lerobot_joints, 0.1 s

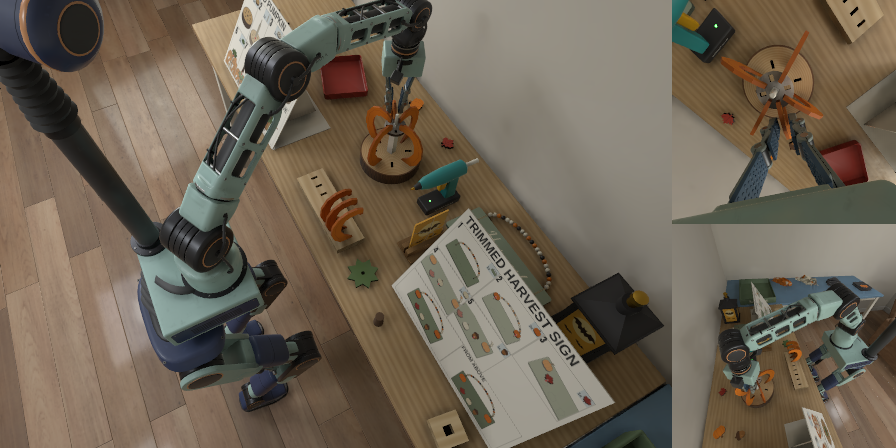R joints -26 45 -15 59 11 77 130, 619 203 167, 0 0 -100, -89 46 0, 18. Torso joints 285. Base. Camera 88 -495 1061, 22 43 -87, 89 -45 0
{"j1.pos": -26.3, "j2.pos": 44.6, "j3.pos": -14.7, "j4.pos": 59.4, "j5.pos": 10.8, "j6.pos": 77.1, "j7.pos": 130.5, "grip.pos": 13, "t1.pos": 285.1, "forward.pos": 0.0, "left.pos": 0.0, "turn_left.pos": 0.0}

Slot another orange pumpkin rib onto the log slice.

{"j1.pos": -26.3, "j2.pos": 43.8, "j3.pos": -14.9, "j4.pos": 57.6, "j5.pos": 10.6, "j6.pos": 79.7, "j7.pos": 130.6, "grip.pos": 13, "t1.pos": 285.1, "forward.pos": -0.1, "left.pos": 0.0, "turn_left.pos": 0.0}
